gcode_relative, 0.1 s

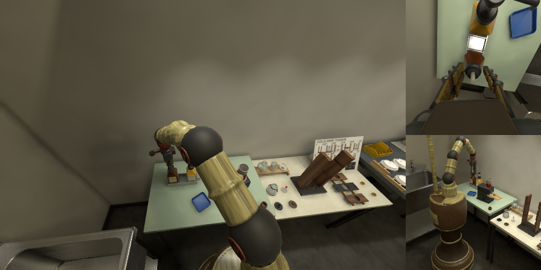R 618 345 970, 1 0 -100, -96 -27 -1, 53. Base. Camera 62 189 1745, 73 -7 -68, -9 -100 0

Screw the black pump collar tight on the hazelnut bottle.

G91 G1 X-0.1 Y0.3 Z0.0 A0.0 B0.0 C11.8 S52.9
